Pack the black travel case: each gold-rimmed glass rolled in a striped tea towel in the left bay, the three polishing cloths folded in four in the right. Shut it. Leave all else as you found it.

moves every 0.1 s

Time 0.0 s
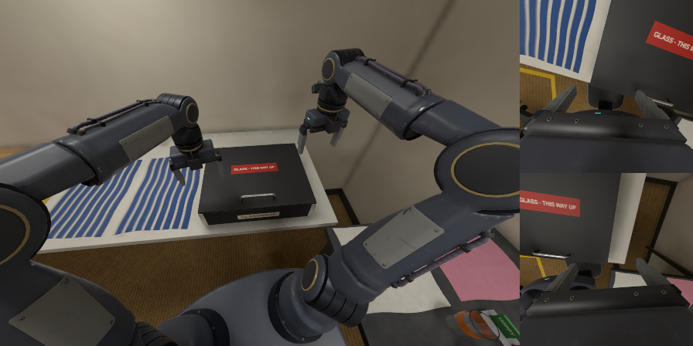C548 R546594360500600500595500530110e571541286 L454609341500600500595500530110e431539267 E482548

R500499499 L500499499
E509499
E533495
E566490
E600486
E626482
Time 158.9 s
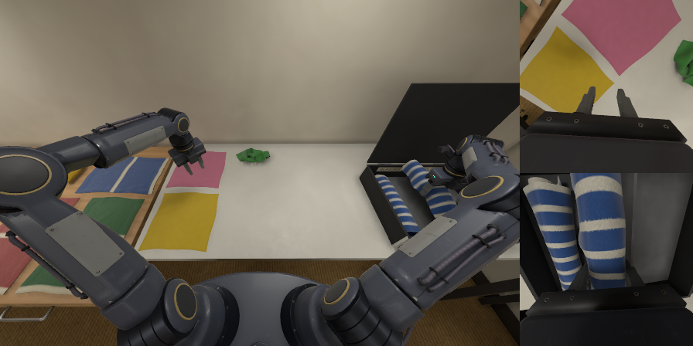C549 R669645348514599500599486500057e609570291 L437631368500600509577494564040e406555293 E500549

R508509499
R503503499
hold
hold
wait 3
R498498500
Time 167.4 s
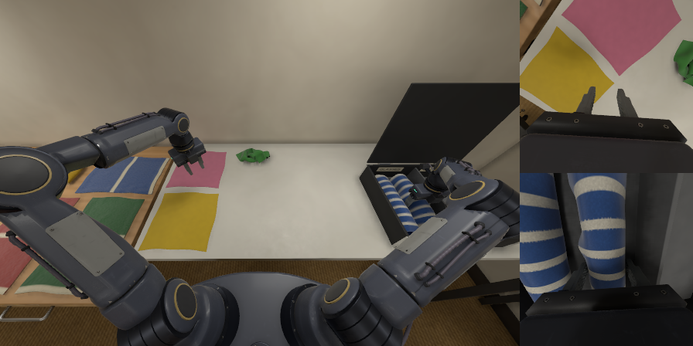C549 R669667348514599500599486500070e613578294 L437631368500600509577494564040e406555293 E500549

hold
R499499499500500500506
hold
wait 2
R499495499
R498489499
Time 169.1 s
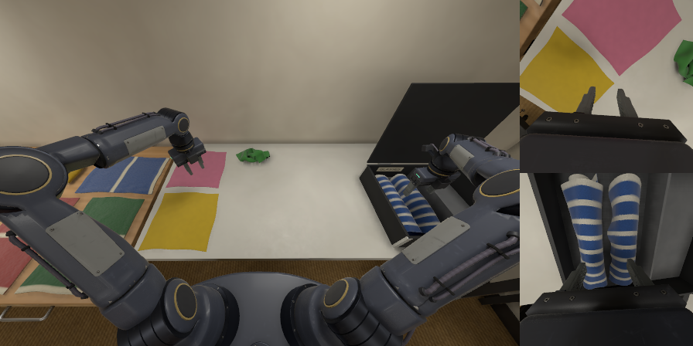C549 R649641346514599501599486505076e601557284 L437631369500600509577494564040e407555293 E500549

R444499496499488501500
R443502496499488501500
R443503497499488502496
R442503497499487502500
R442503497499487501500
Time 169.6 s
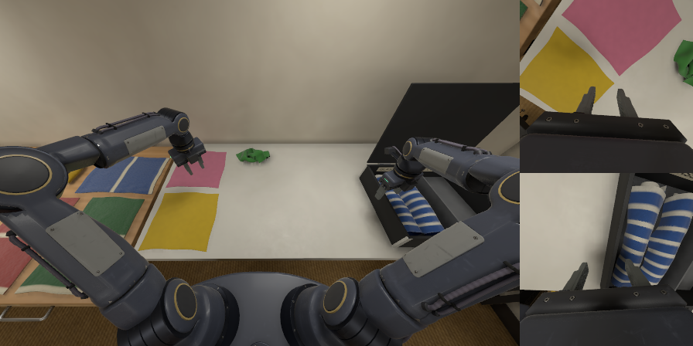C549 R619642345512599502595488528069e592548277 L437631369500600509577494564040e407555293 E500549

R444503496499488501496
R442503496499487502500
R444503497499488502500
R443503497499488501500
R444503497499488501495
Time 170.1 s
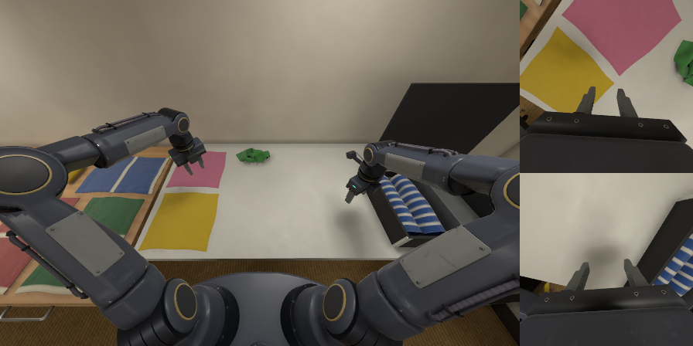C549 R589644344510599503587490549065e587544276 L437631369500600509577494564040e407555293 E500549

R443503496499487501500
R444503496499487502500
R444503496499488502500 L499500498500499500500
R443504497499488501496e494504519 L498501497
R443504497499487501500 L494505495500496500500
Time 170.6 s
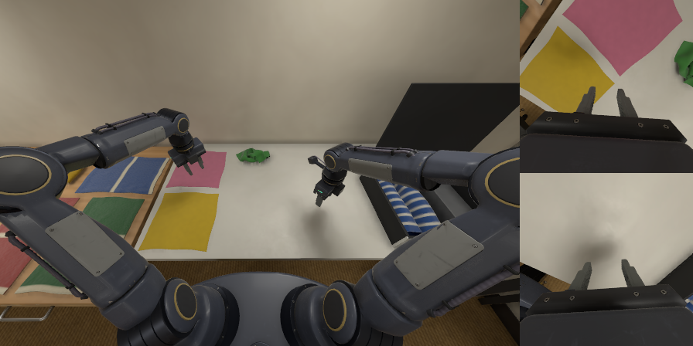C549 R561646343508600503575492566056e583545282 L437632368500600509576494564040e407555293 E500549

R444503496499488502500 L489508492499494500500
R442503496499488502500 L484512487499491500500
R444503496499488501496 L481515485499489499500
R443503496499487501500 L480516484499488499500e492500490
R443503497500487501500 L480517484499488499500
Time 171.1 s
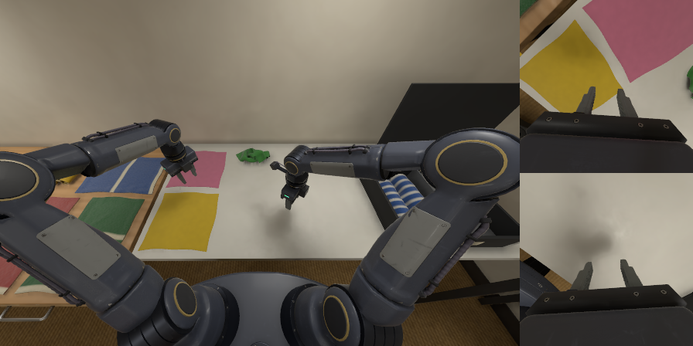C549 R531648341506600502558495581052e574548295 L429638363500600507566495575040e404554288 E500549

R444504497500487502500 L480516484499489500500
R444503496499487502496 L480516484499489500500
R443503496499488501500 L480516484499488500500
R442503496499488501500e466516526 L480516484499488499500
R443503496499487502500 L480516484499488499500
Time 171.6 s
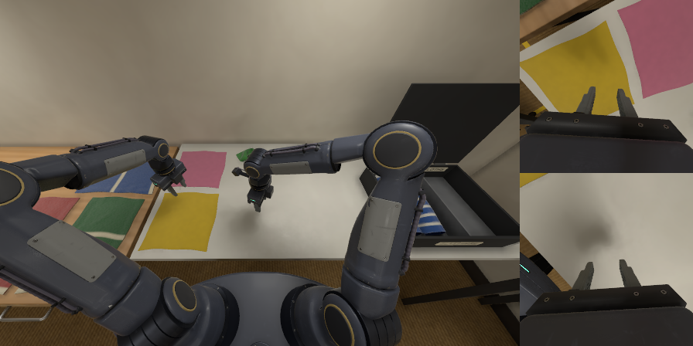C549 R501650340504600502538497593048e558554309 L418647355499600505548496587040e402553283 E500549

R445503496500487502496 L480516484499488500500
R443503496500487502500 L481516484499489500500
R443504496499488501500 L480516484499489500500
R446505497499488501500 L481516485499489500500
R446506496500488501497 L481516484499488500500
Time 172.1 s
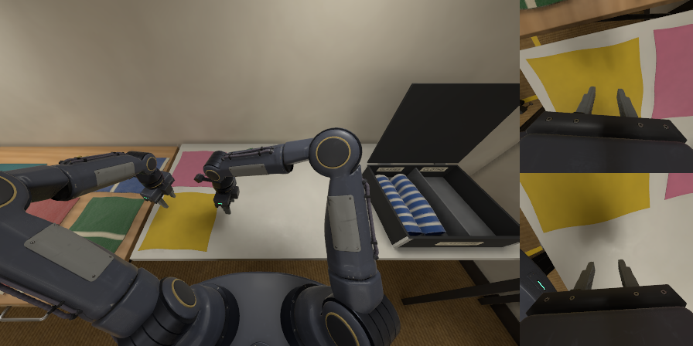C549 R471652339502600500515500599044e536564318 L408656347499600503529498596040e400554281 E500549

R450512496500491501500 L481516484499488499500
R456520495500494501500e462527506 L481516484499488499500
R465527496500497501500 L482516485499489500500
R474529496 L485515487499491500500e491507499
R483527497501500501500 L489514490499493500500
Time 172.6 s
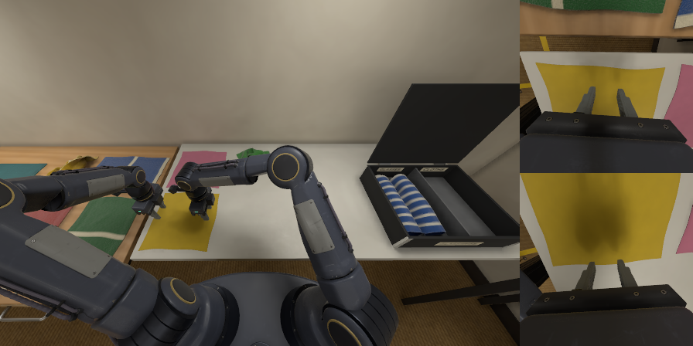C549 R446664337501600499503501600041e517577320 L397666339500600500507500600040e397556279 E500549

R490521498 L493514494500496500500
R497515500 L498513497
R500512500 L500512498
R501508499 L501509499
R502505499 L501505500
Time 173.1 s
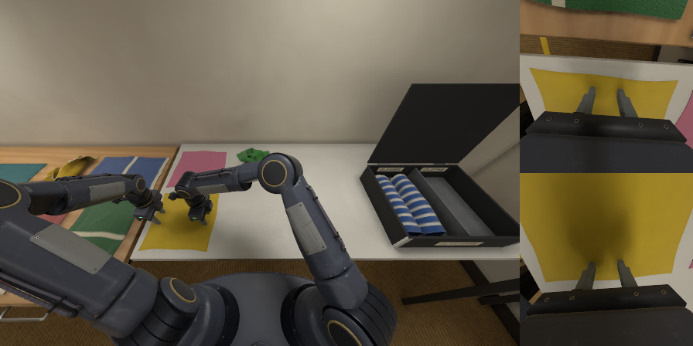C549 R443673336500600500503500600041e513582321 L395673338500600500503500600040e395559282 E500549

R501502499 L501502499
hold
hold
R501500499500500500492 L501501499500500500493
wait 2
L501501499500500500504
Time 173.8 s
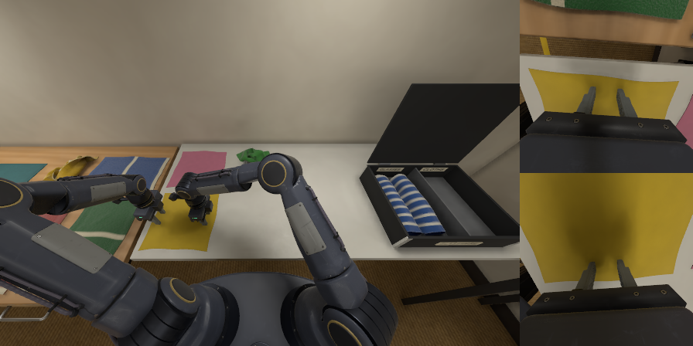C549 R443673337500600500503500600033e513582321 L394674338500600500503500600033e395559282 E500549

hold
hold
R501500499500500500497 L501501499500500500496
R501500499500500500497
L501501499500500500495
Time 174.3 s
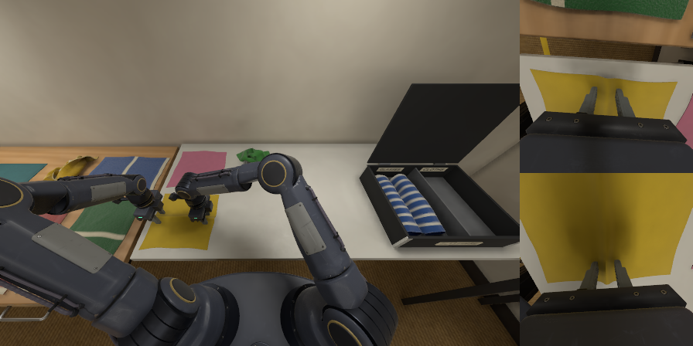C549 R443673337500600500503500600030e513582321 L394674338500600500503500600034e395559282 E500549

hold
hold
hold
R501500500500500500493 L501501499500500499494
hold
